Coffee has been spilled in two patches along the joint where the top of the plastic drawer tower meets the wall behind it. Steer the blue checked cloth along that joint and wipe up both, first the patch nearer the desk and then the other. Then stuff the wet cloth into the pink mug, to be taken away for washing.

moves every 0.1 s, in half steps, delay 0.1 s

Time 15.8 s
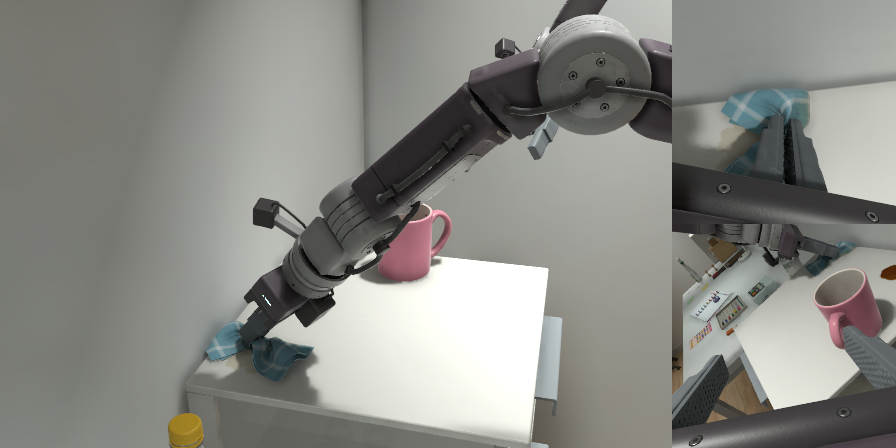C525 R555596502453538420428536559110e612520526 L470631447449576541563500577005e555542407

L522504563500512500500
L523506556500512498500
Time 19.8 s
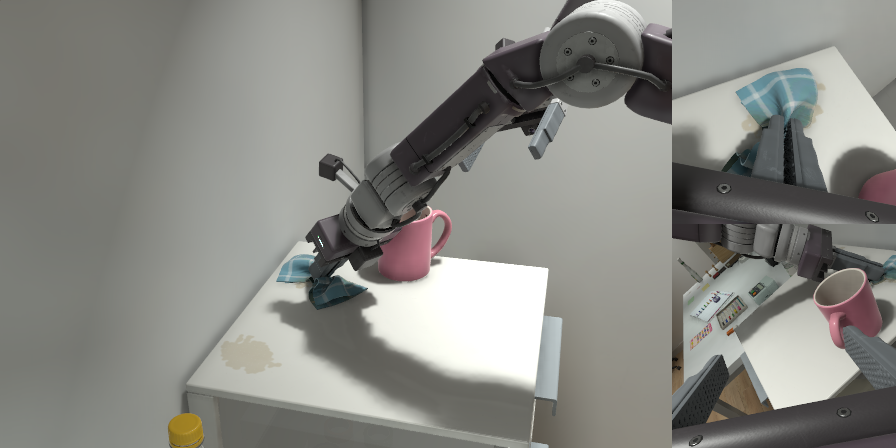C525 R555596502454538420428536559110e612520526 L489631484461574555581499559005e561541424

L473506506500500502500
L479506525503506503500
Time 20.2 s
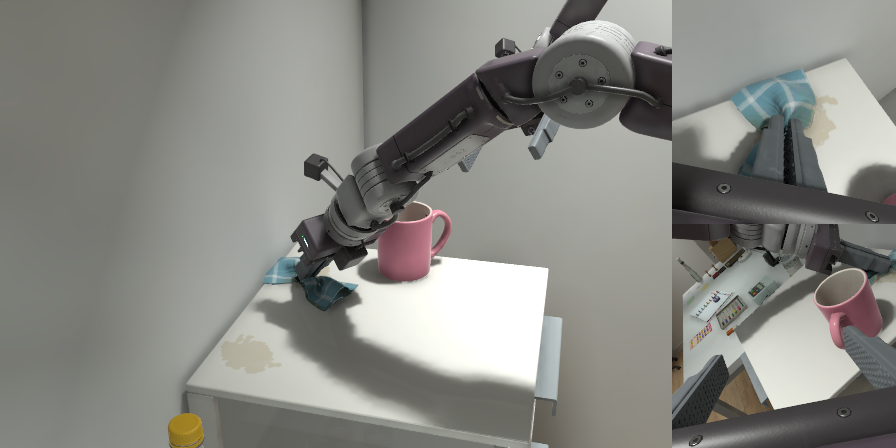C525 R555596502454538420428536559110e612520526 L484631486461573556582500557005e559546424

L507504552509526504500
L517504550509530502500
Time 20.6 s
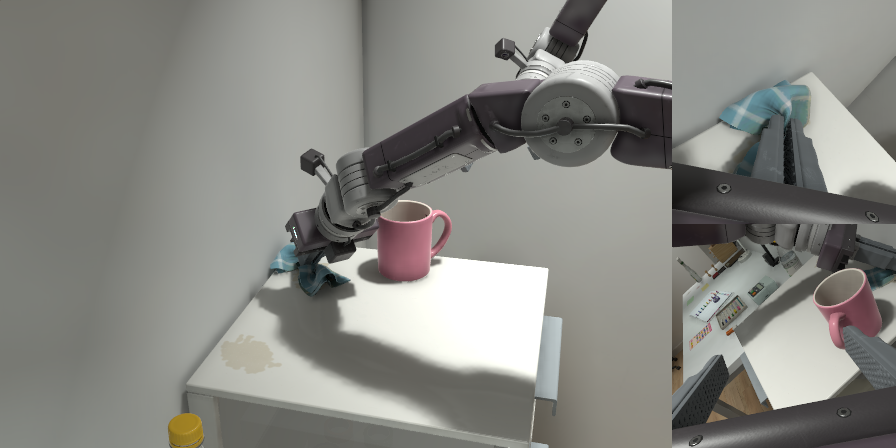C525 R555596502453538420428536559110e612520526 L485631496470569566591500542005e558556425

L526504527504520499500
L521504510
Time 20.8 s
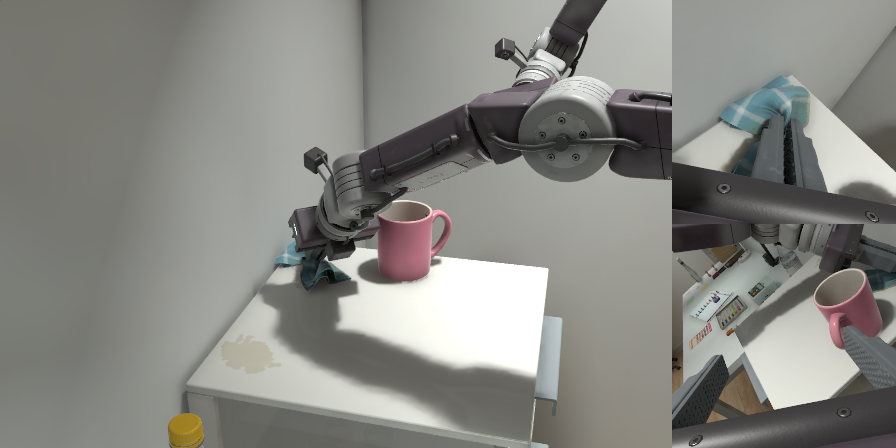C525 R555596502453538420428536559110e612520526 L488631500475568569594500534005e558560425

L513504493498498498500
L507506474495486497500
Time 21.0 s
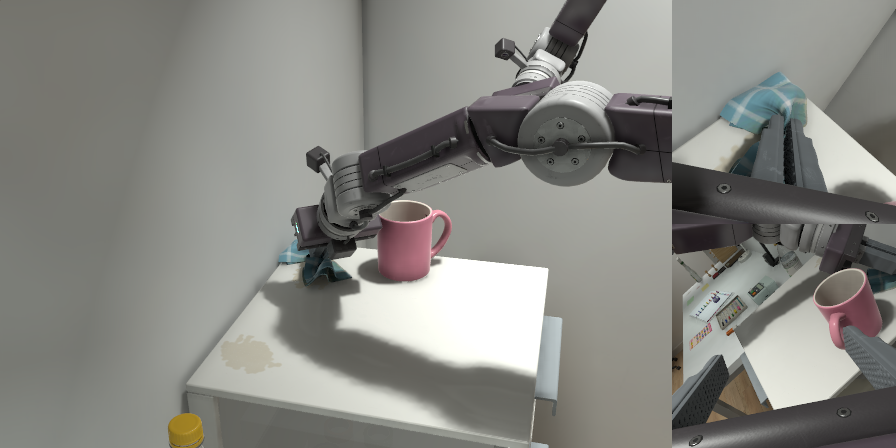C525 R555596502453538420428536559110e612520526 L489631501476567570595500532005e558561426

L505506458491478496500
R502498498 L506506445489472494500
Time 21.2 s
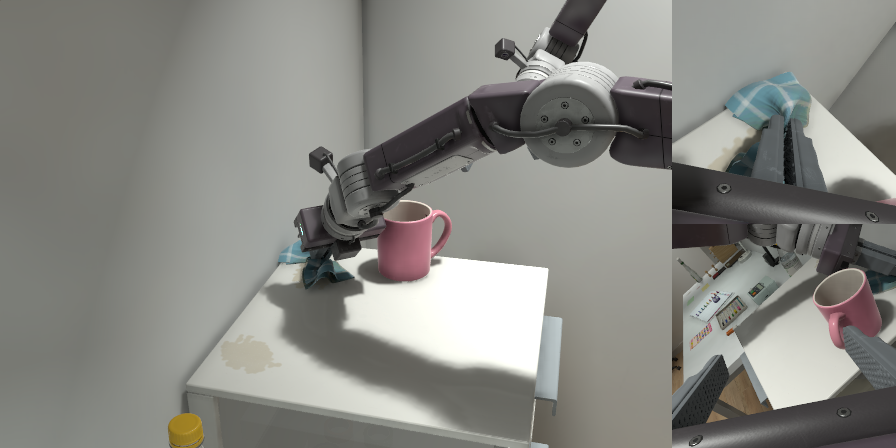C525 R555596503453538420428536559110e612520526 L489631498473569567593500538005e558556426

L512506434488468492500
L509506428488470492500
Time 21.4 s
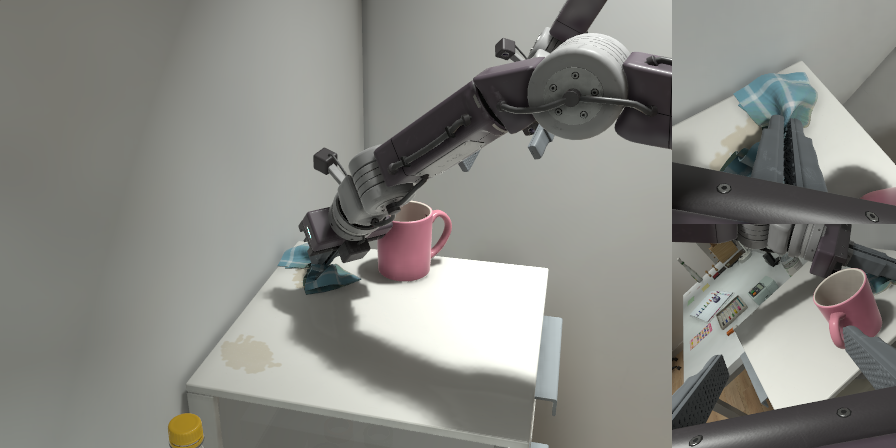C525 R555596503454538420428536559110e612520526 L490631491466572560587499550005e560545425

L500508426488474492500
L491508430490480494500
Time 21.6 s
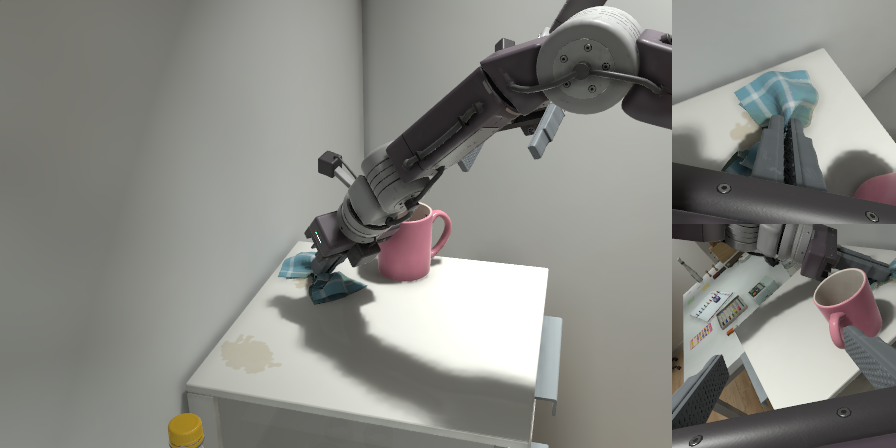C525 R555596503454538420428536559110e612520526 L490631484462575554581499558005e561541424

L485508434492486493500
L480508439493488495500
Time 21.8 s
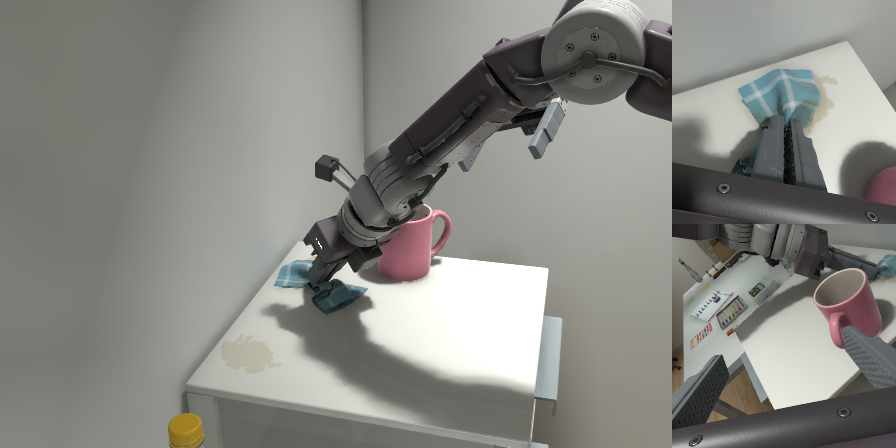C525 R555596503454538420428536559110e612520526 L488631478461577550578499562005e560539421

L480508445495490497500
L480506455498492498500
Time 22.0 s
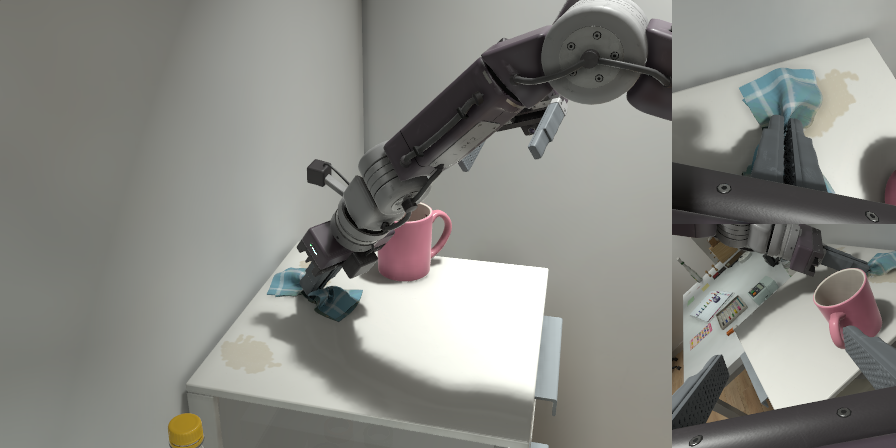C525 R555596503453538420428536559110e612520526 L486631474460578548577500564005e560539421

L482506465498494498500
L485506477
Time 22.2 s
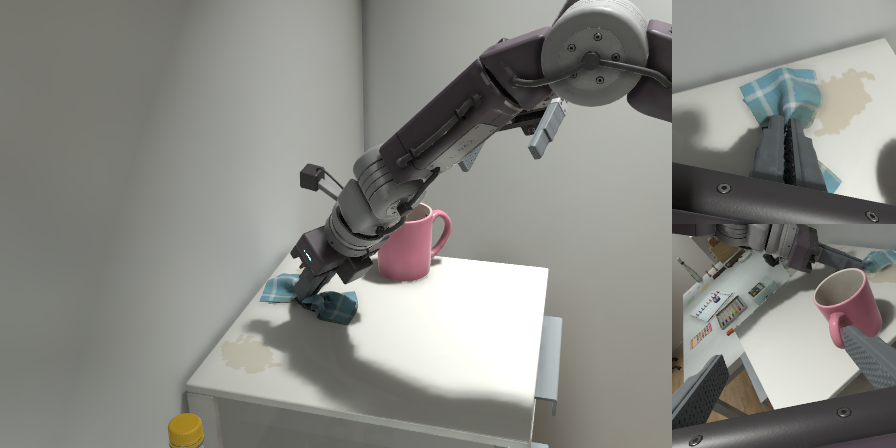C525 R555596503453538420428536559110e612520526 L484631470459578547575499566005e559539419

L493506487
hold
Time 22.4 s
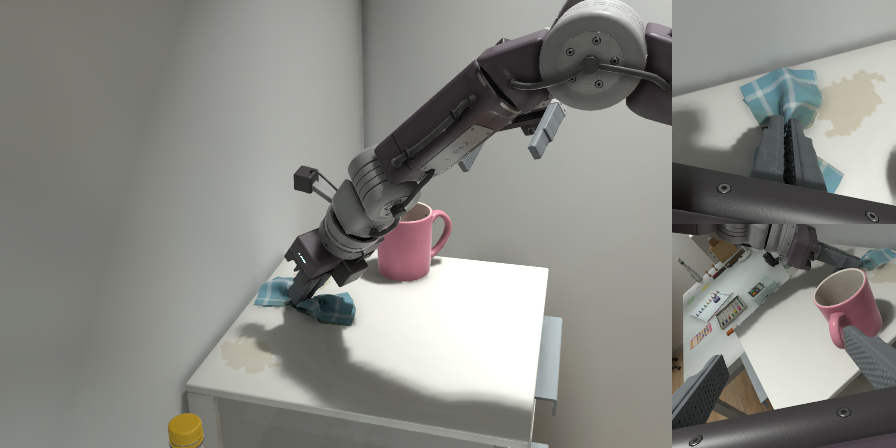C525 R555596502454538420428536559110e612520526 L483631468459578547575500566005e558540418

hold
L503492497498498498500
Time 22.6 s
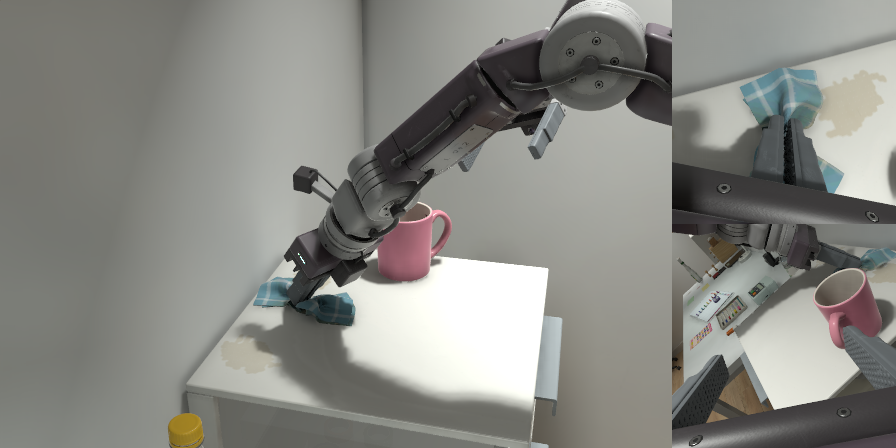C525 R555596503453538420428536559110e612520526 L483631468459578547575500566005e558540418

L508474498495500497500
L513448503495502497500
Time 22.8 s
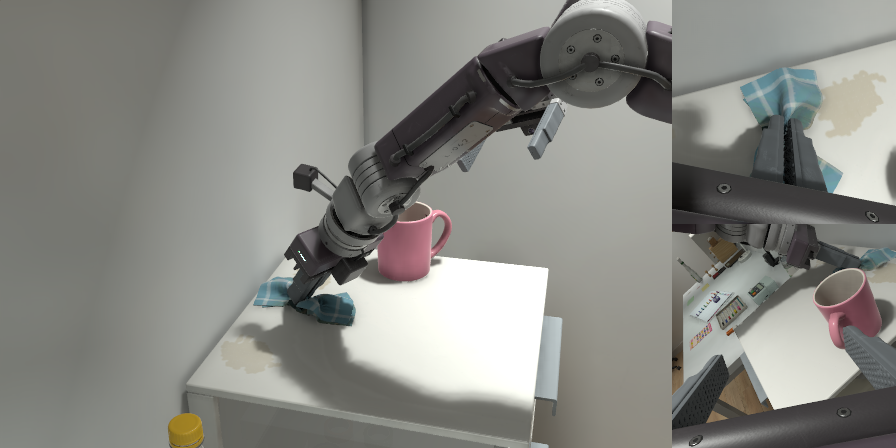C525 R555596502454538420428536559110e612520526 L483629468460580545575500567005e559538418

R503498497 L518426506495504495500
L524412509492504493500
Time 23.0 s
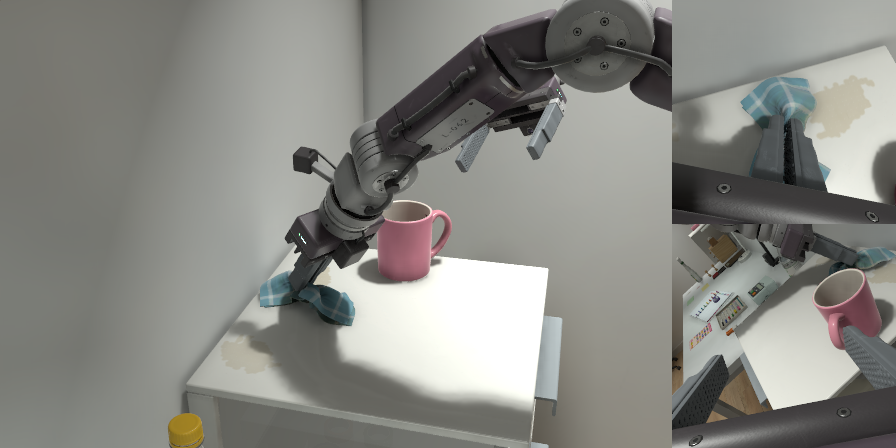C525 R555596502454538420428536559110e612520526 L485621469461581544576500566005e562533418

L529406512490504492500
L539410520488506490500
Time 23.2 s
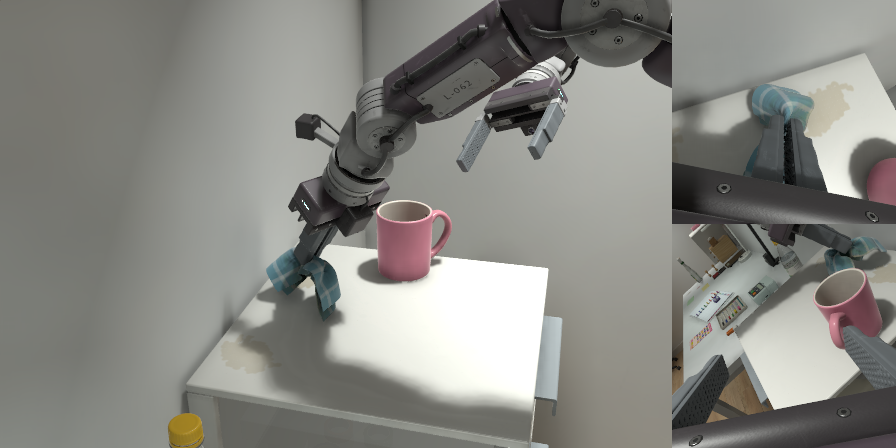C525 R555596502454538420428536559110e612520526 L487614470463583543576500565005e563530418

L549416526485508489500
L563428533481508486500
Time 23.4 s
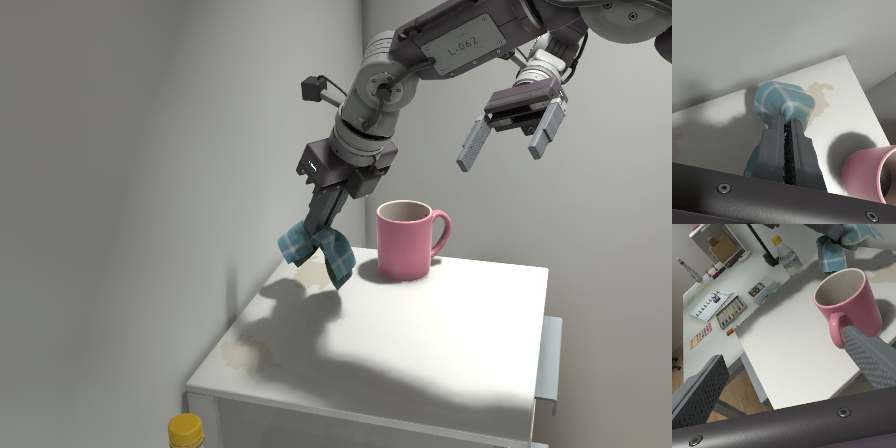C525 R555596502454538420428536559110e612520526 L491605473467586539578501563005e567525419

L574440539480508484500
L581454544480510484500
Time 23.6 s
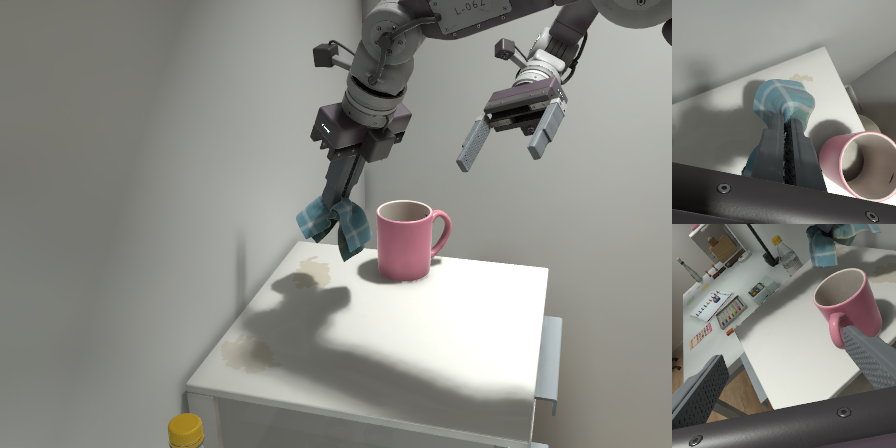C525 R555596502454538420428536559110e612520526 L498598477473590534580501561005e570522421

L586468547480512484500
L579480542481510486500
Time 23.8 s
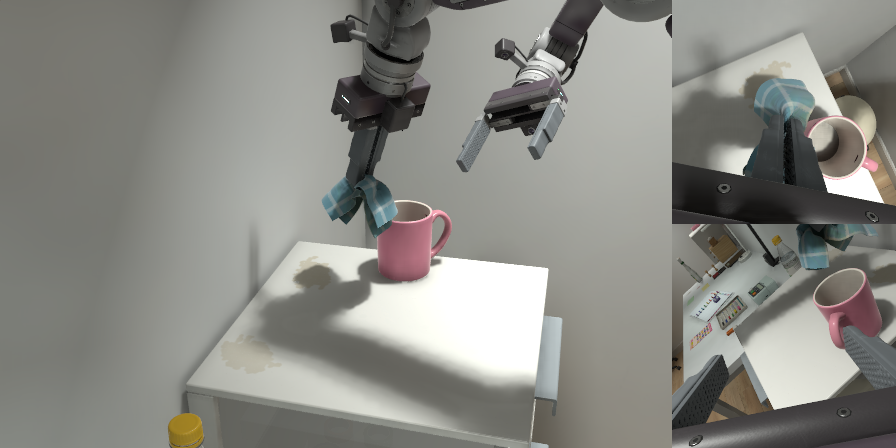C525 R555596502454538420428536559110e612520526 L507593482479594528582502558005e573522425

L567486536483508487500
L551490526487508488500
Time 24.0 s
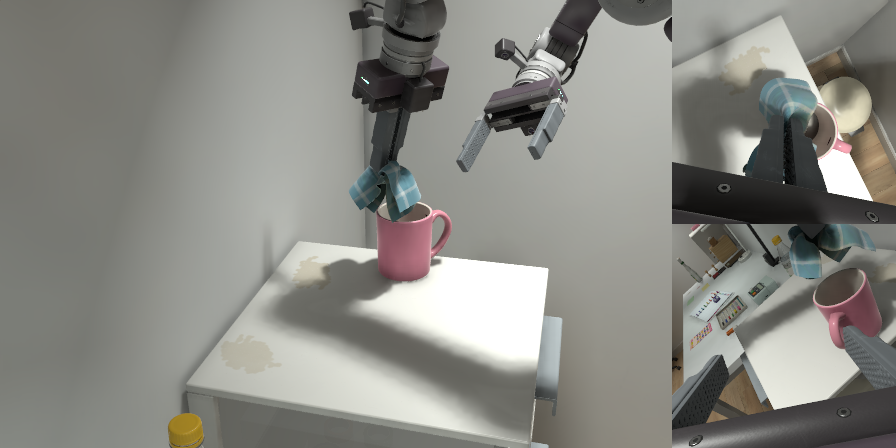C525 R555596503454538420428536559110e612520526 L516591487485597520584502554005e575525432

L534494517492506492500
L518498506
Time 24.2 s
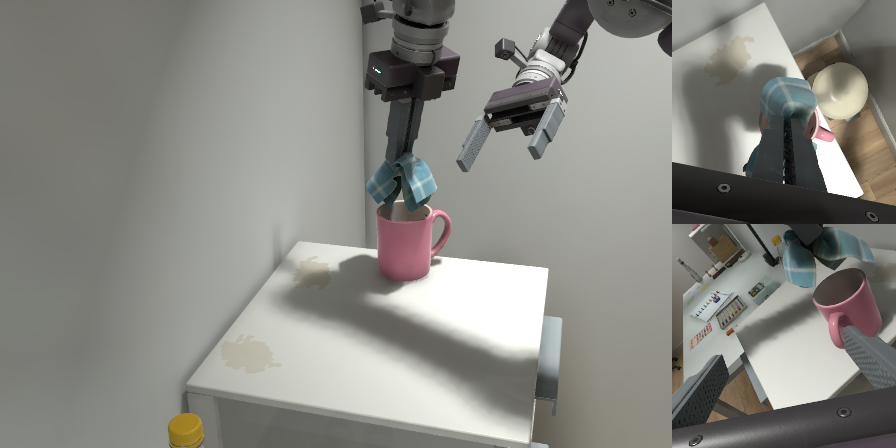C525 R555596503454538420428536559110e612520526 L519590489488598517585501553005e575527434

L508498500
hold
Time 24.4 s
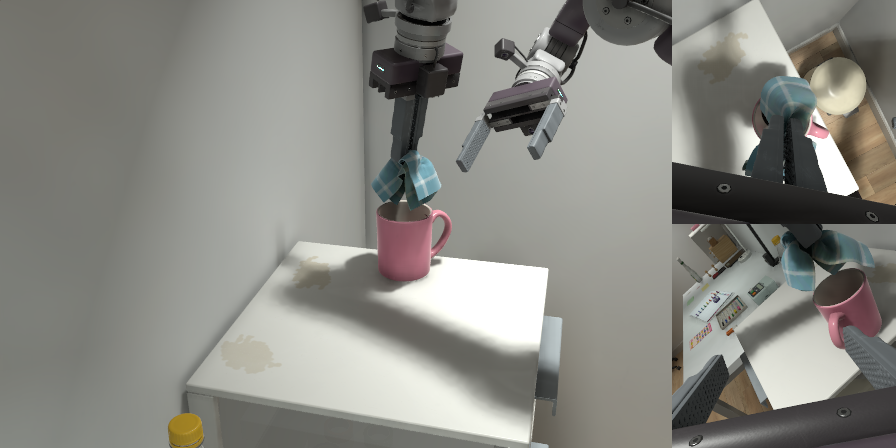C525 R555596503454538420428536559110e612520526 L520590490489598517585501552005e575529435

hold
hold
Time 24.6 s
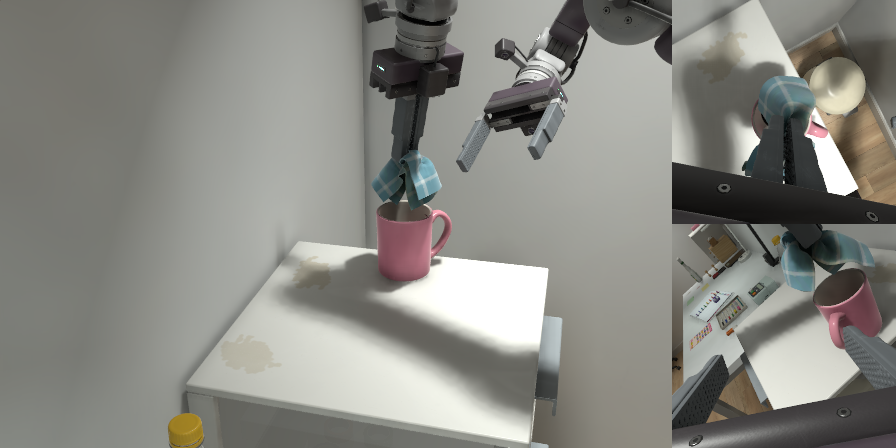C525 R555596502454538420428536559110e612520526 L520590490489598517585501552005e575529435

hold
L501500496
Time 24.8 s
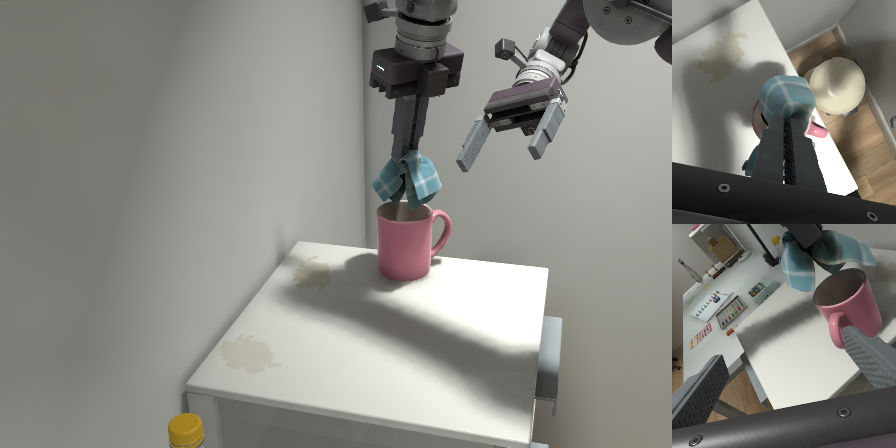C525 R555596502454538420428536559110e612520526 L520590490489598517585501552005e575529435

hold
L501498496
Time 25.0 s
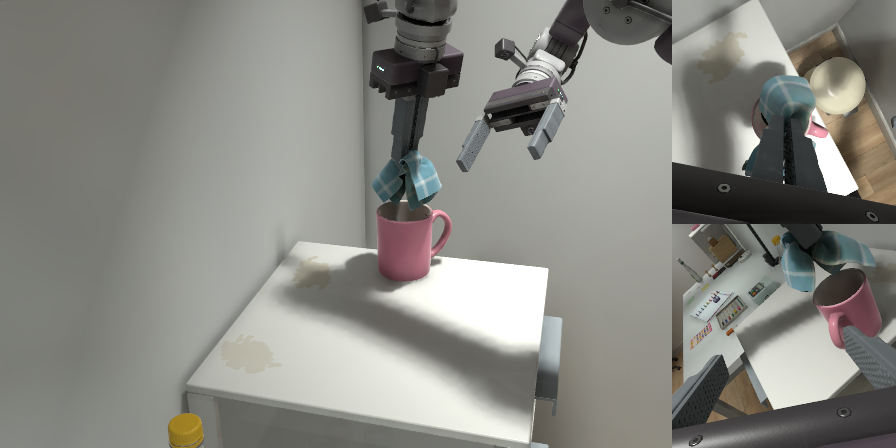C525 R555596503454538420428536559110e612520526 L520590490489598517585501552005e575529435

hold
hold
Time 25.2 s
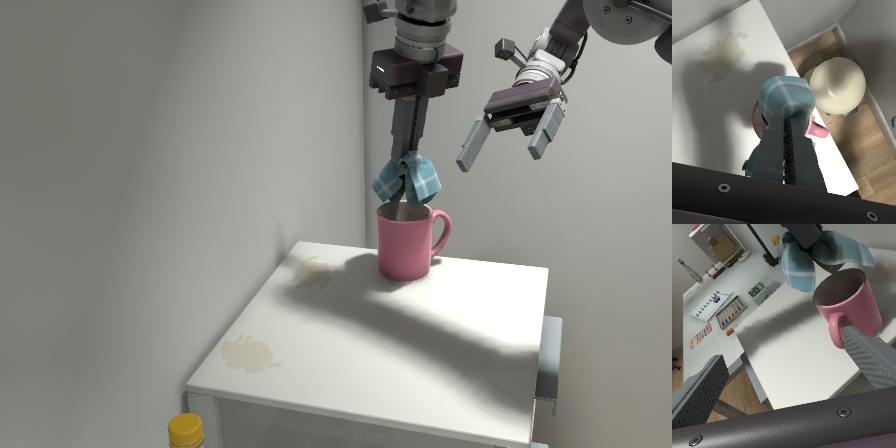C525 R555596502454538420428536559110e612520526 L520590490489598517585501552005e575529435

hold
hold
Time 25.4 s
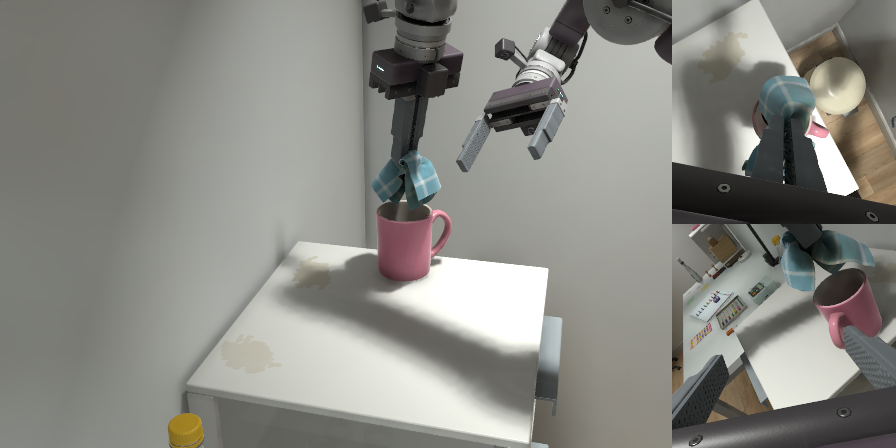C525 R555596502454538420428536559110e612520526 L520590490489598517585501552005e575529435

hold
hold
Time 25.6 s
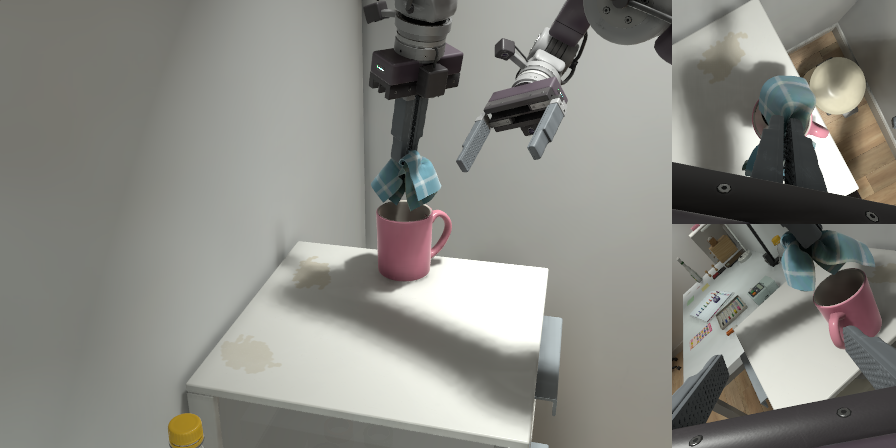C525 R555596502454538420428536559110e612520526 L520590490489598517585501552005e575529435

L503512495
L503528495
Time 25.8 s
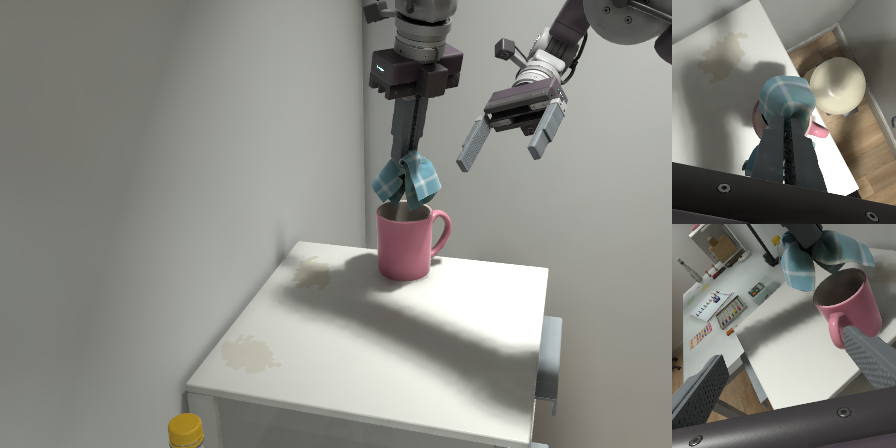C525 R555596502454538420428536559110e612520526 L520591490489598517585501552005e575529435

L503544497
L502556500
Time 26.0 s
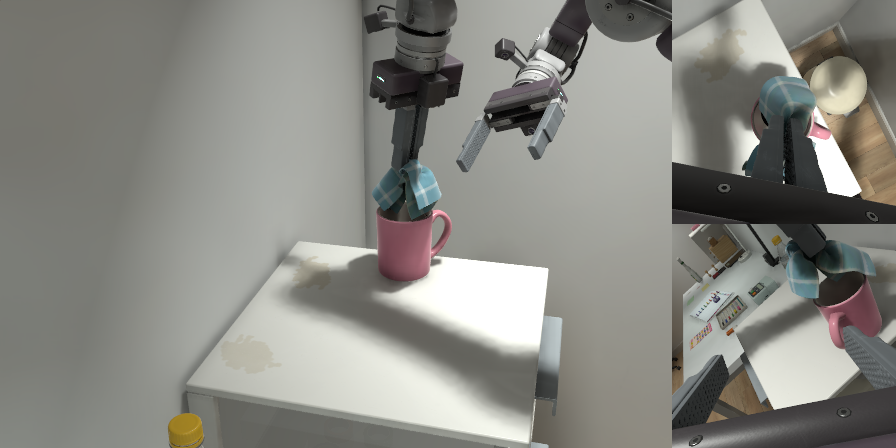C525 R555596502454538420428536559110e612520526 L520595489489598517585501552005e575528435

L502562500
L502562500
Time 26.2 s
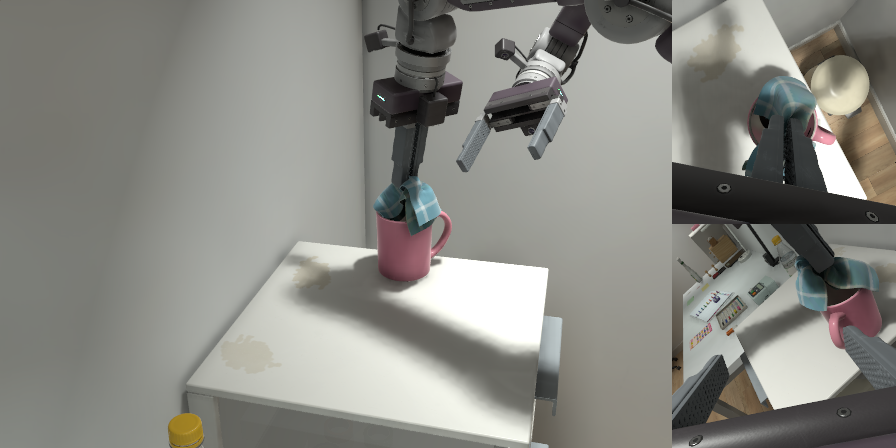C525 R555596502454538420428536559110e612520526 L520603490489598517585500552005e575529435

L502556500
L500546500
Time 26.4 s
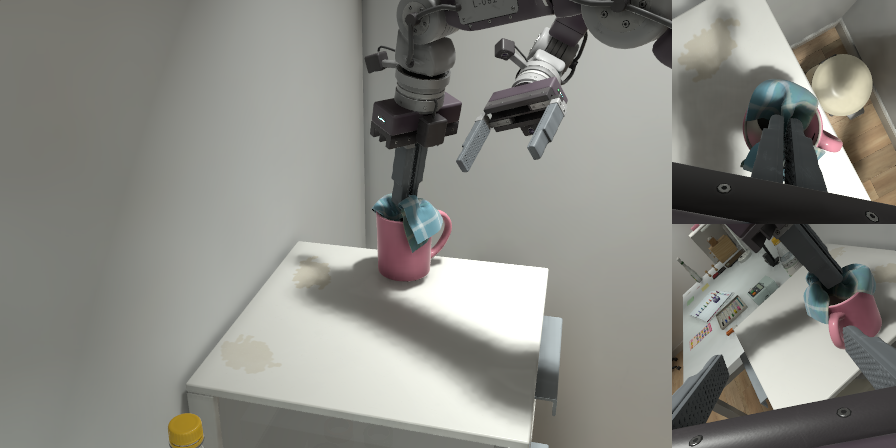C525 R555596502454538420428536559110e612520526 L520608490489598517585500552005e575530436

L500542500
L500542500
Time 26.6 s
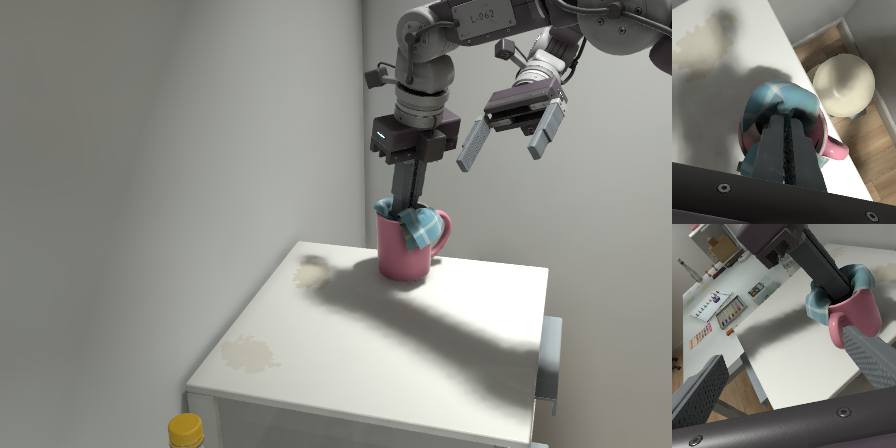C525 R555596502454538420428536559110e612520526 L520613490489598517585501552005e574532436

L500542502
L500544502
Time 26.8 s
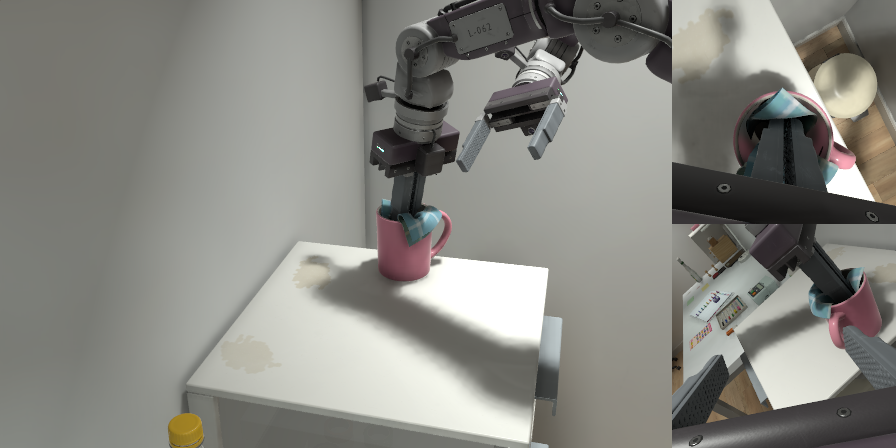C525 R555596502454538420428536559110e612520526 L520618490489598517585500552005e573534437

L498542500
L498540500500500500510
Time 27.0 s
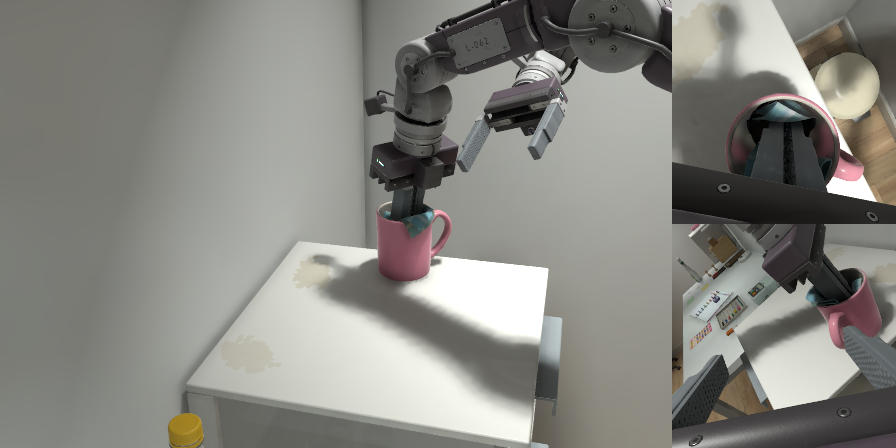C525 R555596502454538420428536559110e612520526 L520624491489598517585501552005e572538438

L500532500
L500522500
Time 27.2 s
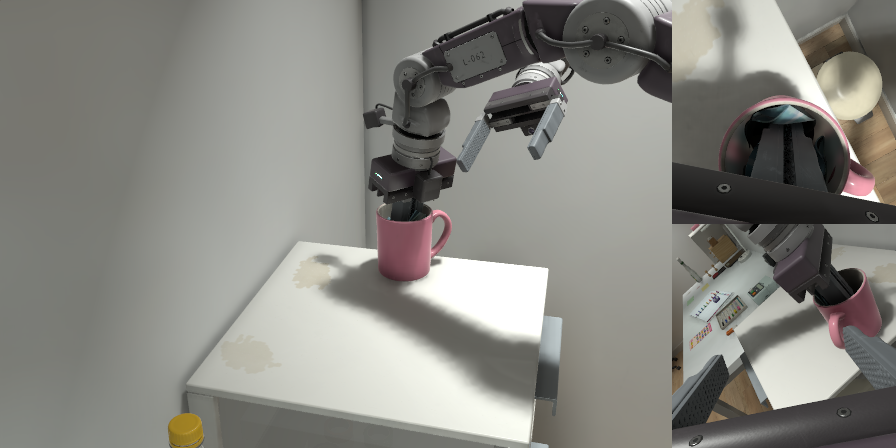C525 R555596502454538420428536559110e612520526 L520628491490598516585500552015e571541439

L500510500502500502500
hold
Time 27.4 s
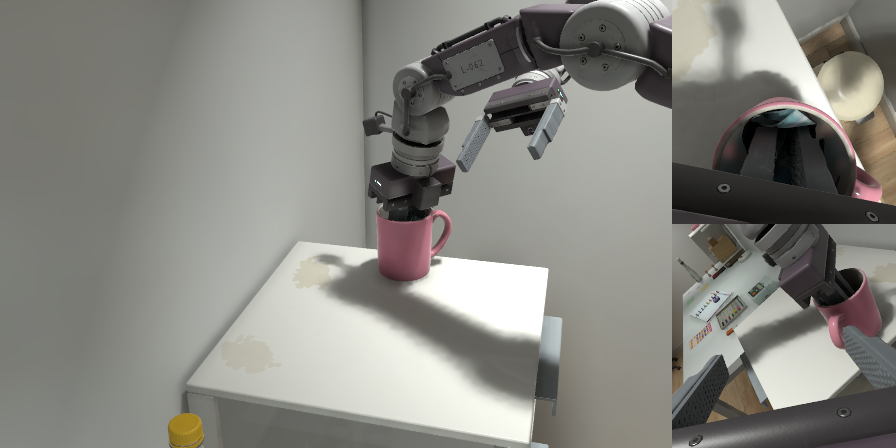C525 R555596502454538420428536559110e612520526 L519629492489598517585500552015e571541439

hold
hold
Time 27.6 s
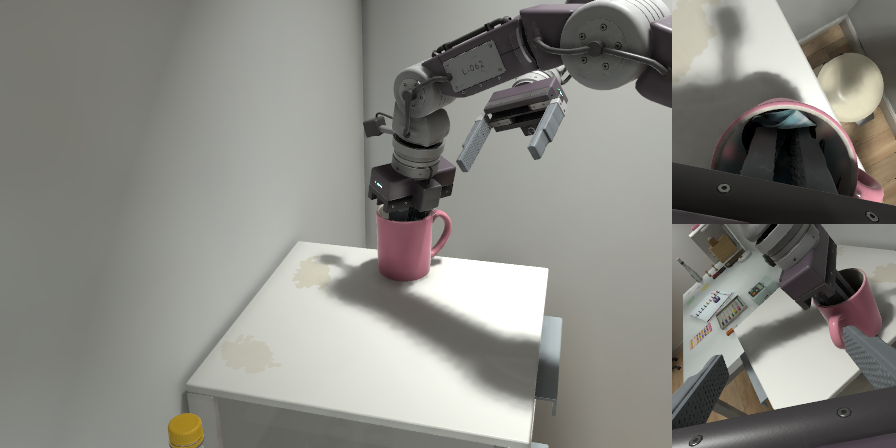C525 R555596502454538420428536559110e612520526 L519629492489598517585500552015e571541439

L502498498
hold
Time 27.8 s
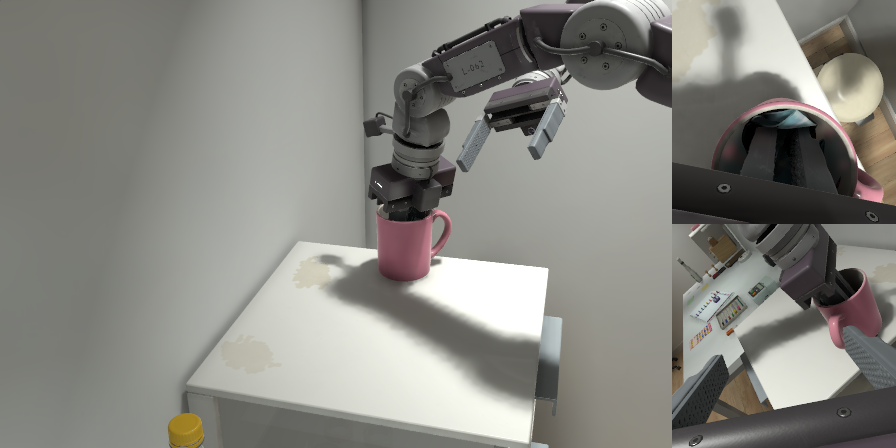C525 R555596502454538420428536559110e612520526 L519629492489598517585500552015e571541439

hold
L503482495
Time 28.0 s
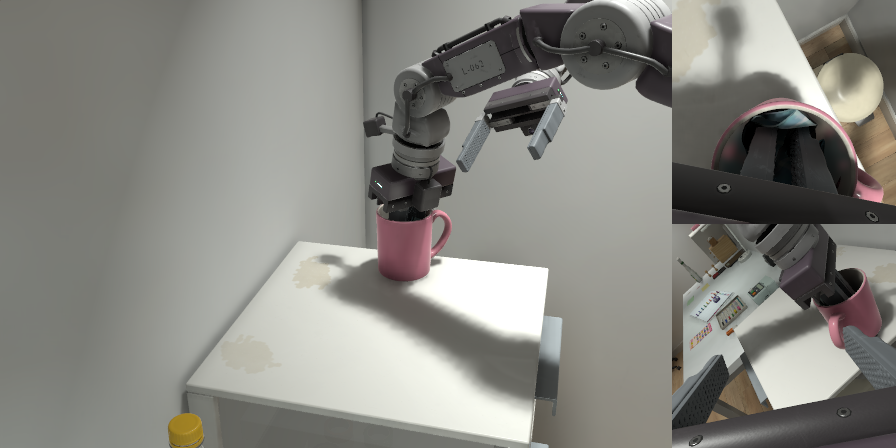C525 R555596502454538420428536559110e612520526 L519629492489598517585500552015e571541439

L503464495
L505446493
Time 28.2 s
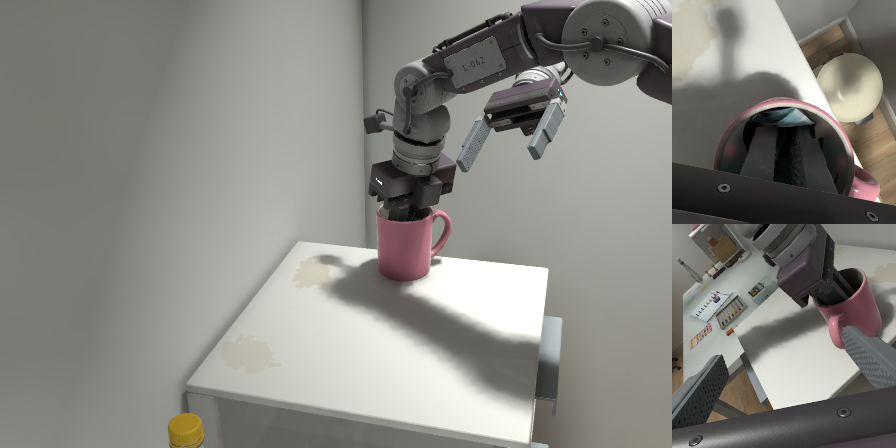C525 R555596502454538420428536559110e612520526 L520627491489598517585501552015e572540439

L506434490
L504424491
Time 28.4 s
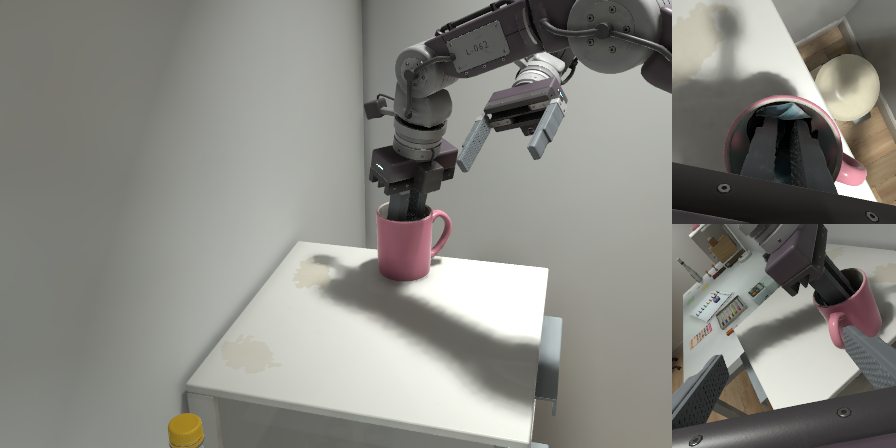C525 R555596502454538420428536559110e612520526 L520621491489598517585501552015e572537438

L504420491
L505418493
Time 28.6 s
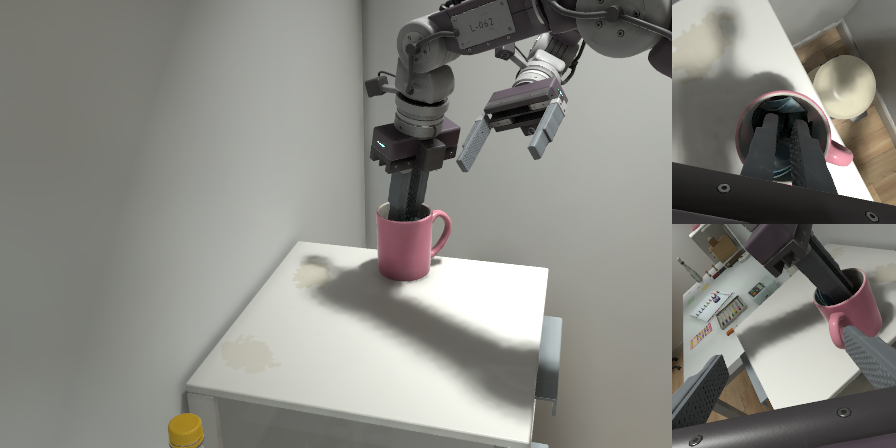C525 R555596502454538420428536559110e612520526 L520613490489598517585501552015e574533436

L506414490502500502540
L511412483514500507540
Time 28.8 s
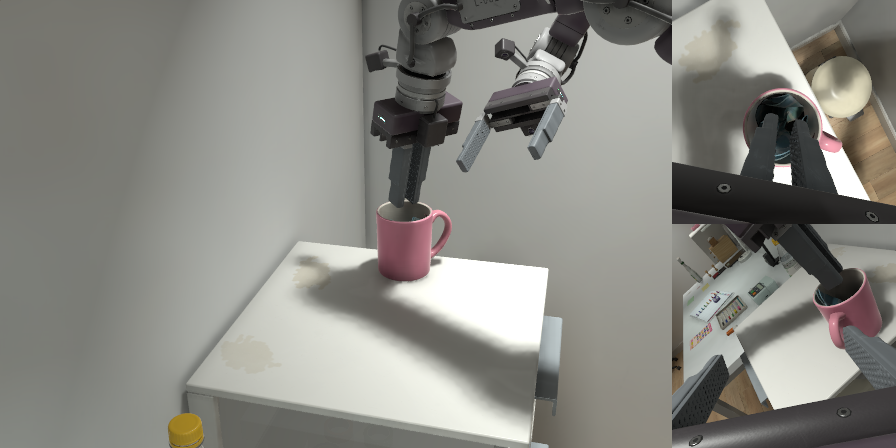C525 R555596502454538420428536559110e612520526 L520604490489598518585501552015e575529435

L515414476523500513540
L518422471524500515540
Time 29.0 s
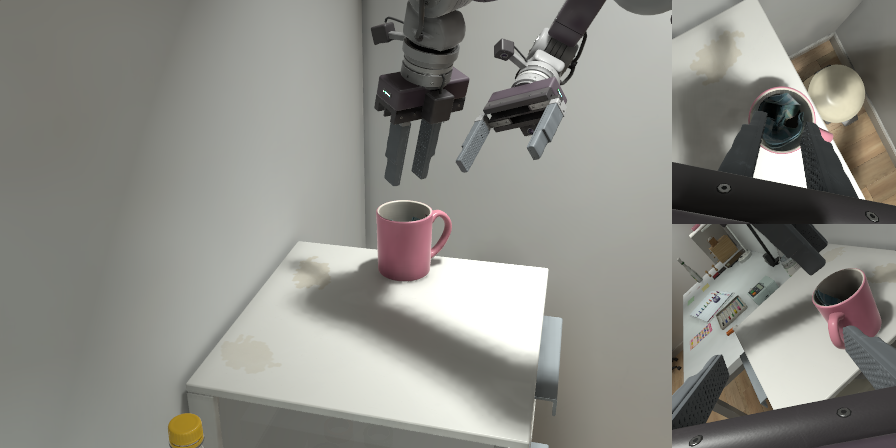C525 R555596503454538420428536559110e612520526 L521595488485596524585500552050e578522432

L515436474521500512540
L511454483514500509535
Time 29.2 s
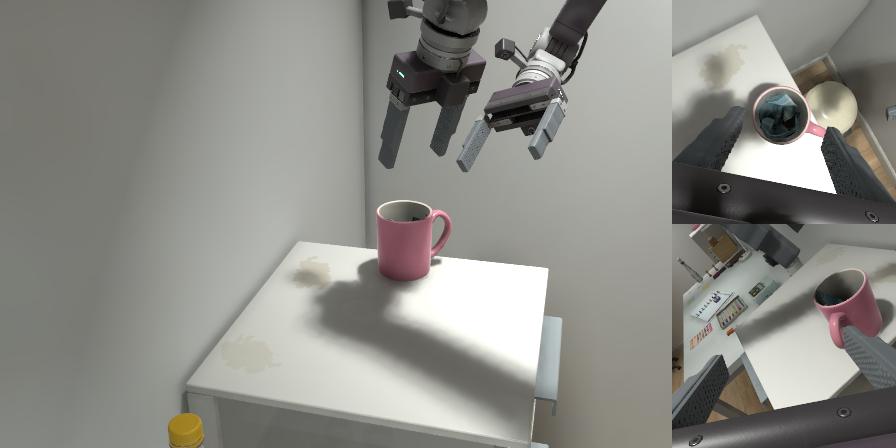C525 R555596502454538420428536559110e612520526 L523587485479592532585501552089e584511425

L506470490510500506500
L503486493
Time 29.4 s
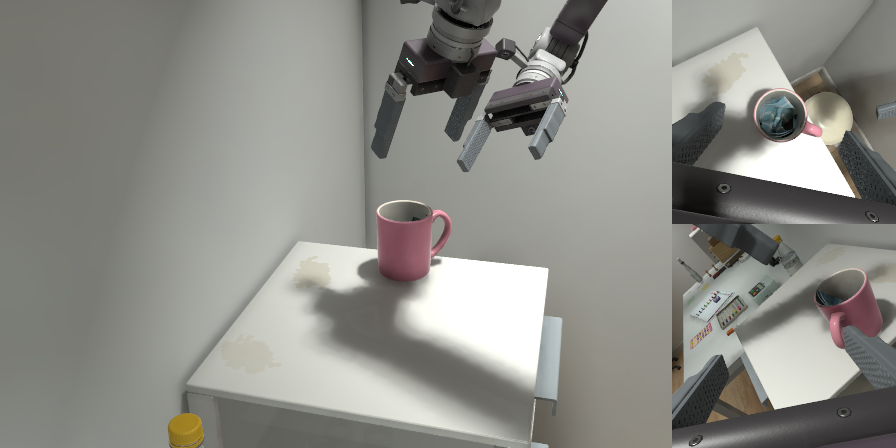C525 R555596502454538420428536559110e612520526 L524582484477590537585501552110e588506420

hold
hold
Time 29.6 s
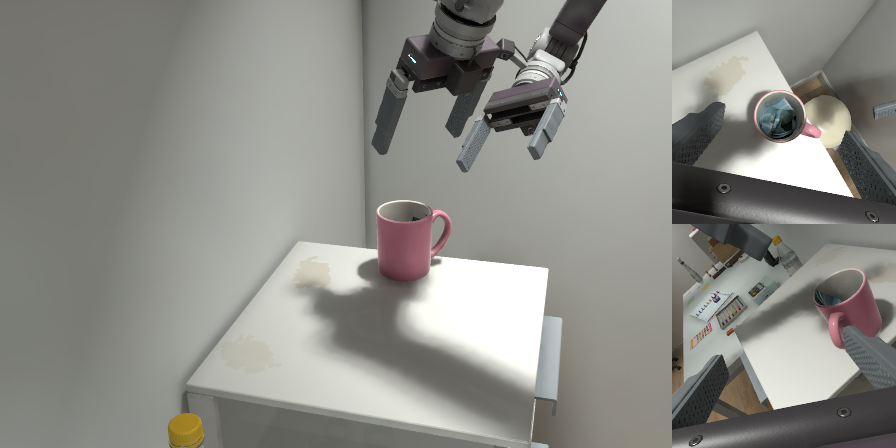C525 R555596502454538420428536559110e612520526 L524582484476589538585500552110e589505419

hold
hold
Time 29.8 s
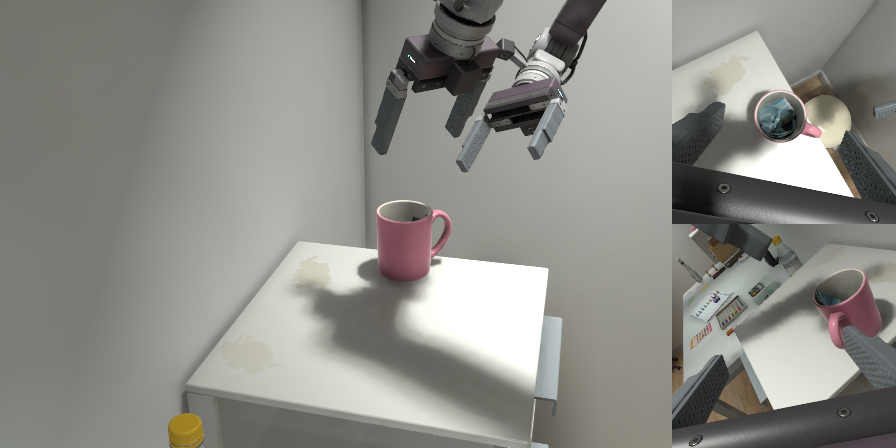C525 R555596502454538420428536559110e612520526 L524582484476589538585500552110e589505419

hold
L502498498
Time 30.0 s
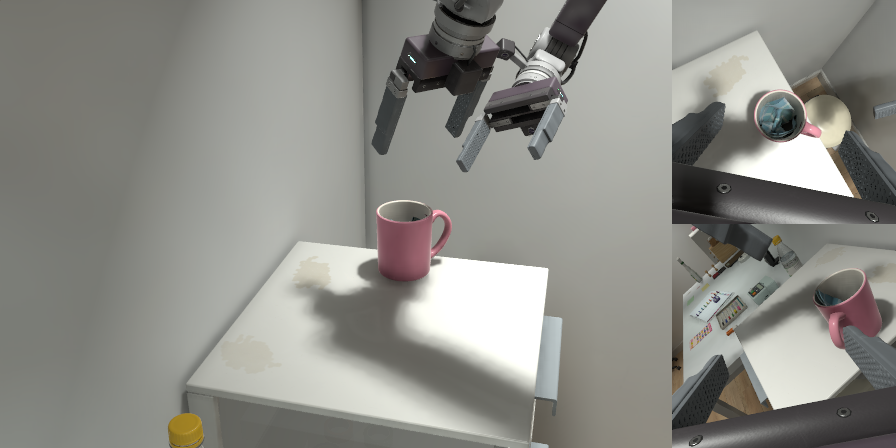C525 R555596502454538420428536559110e612520526 L524582484476590538585500552110e589505419

hold
hold
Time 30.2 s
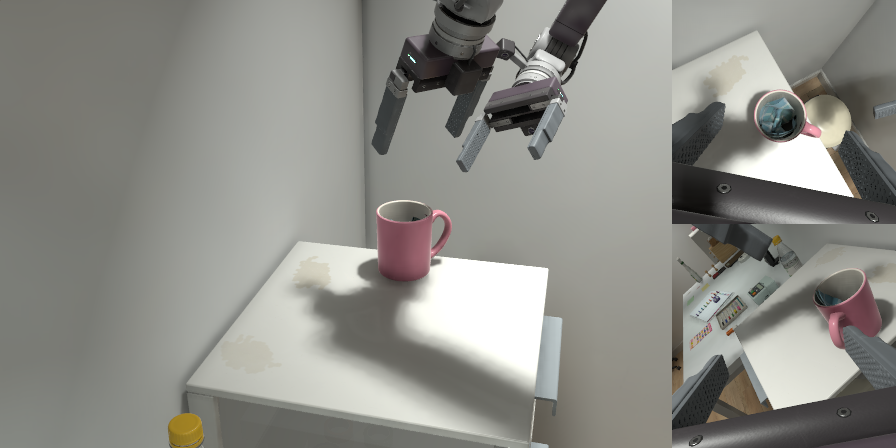C525 R555596502454538420428536559110e612520526 L524581484476590538585500552110e589505419

hold
hold
